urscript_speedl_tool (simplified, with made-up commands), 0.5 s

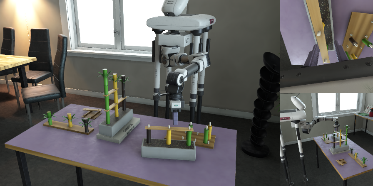R 174 566 1112, 4 100 -1, 5 0 100, 40. Base. Camera 761, 0 35 94, 100 1 0

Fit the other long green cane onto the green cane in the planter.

speedl(in_tool([-0.203, 0.096, 0.023, -0.01, 0.04, -0.34]), a=5)
rq_move(148)
set_base([0.000, 0.000, 0.000])
